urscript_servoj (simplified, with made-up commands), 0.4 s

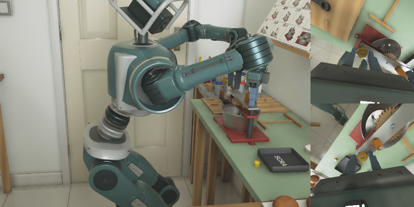R joints 122 34 -109 105 -65 83 100, 424 -119 160, 0 1 -100, 57 82 1, 37. L joints 109 30 -94 101 -73 93 -95, 431 92 162, 0 0 -100, 26 -97 0, 37. Torso joints 265. Base. Camera -144 -1285 579, 16 93 -33, 99 -17 1
right: servoj([2.1214, 0.5855, -1.9083, 1.8256, -1.1268, 1.4439, 1.7450])
right: rq_move(169)
left: servoj([1.9034, 0.5291, -1.6357, 1.7612, -1.2707, 1.6172, -1.6516])
left: rq_move(169)
set_torso([0.265])
set_base([0.000, 0.000, 0.0000])

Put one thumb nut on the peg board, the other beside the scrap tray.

right: servoj([2.1400, 0.5824, -1.9291, 1.8305, -1.1170, 1.4287, 1.9556])
right: rq_move(255)
left: servoj([1.8851, 0.5285, -1.6123, 1.7593, -1.2822, 1.6367, -1.8609])
left: rq_move(255)
